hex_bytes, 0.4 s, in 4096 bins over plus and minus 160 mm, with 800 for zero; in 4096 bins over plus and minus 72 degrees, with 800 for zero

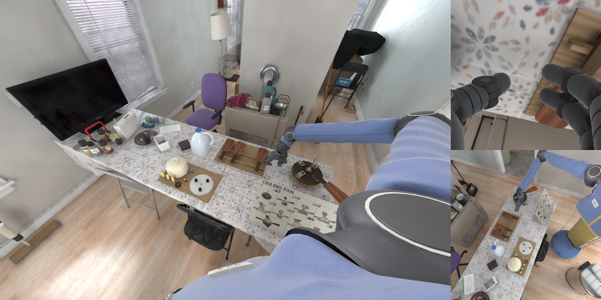R 359 876 715, 9 95 30, -98 3 18, 34, tips 0 -29 176, 15 27 178, -15 27 178. Base. Head -23 46. Camera 1742, 0 72 69, 100 0 0

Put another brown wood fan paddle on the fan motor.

74FB518BA7EC97E8D7C6D800800800800800800800800800800800800800800
